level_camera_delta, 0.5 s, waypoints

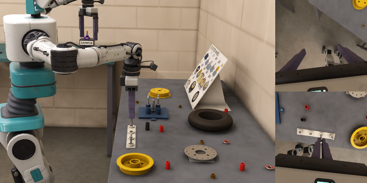R -12 525 1363, 1 100 1, 0 1 -100, 6. L -271 333 2077, 0 100 0, 64 0 -77, 128. Base. Camera 1486, 1 30 95, 100 -2 0

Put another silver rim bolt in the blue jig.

R534437576500500501494 L500500500 B500500500
